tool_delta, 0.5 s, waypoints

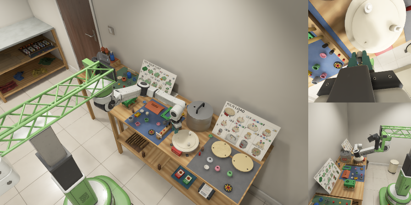R 112 1367 1048, -1 100 0, 46 0 -89, 19. Base. Camera 2305, -3 71 71, 100 4 0

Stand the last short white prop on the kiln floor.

R514527527500500518492 B500501500
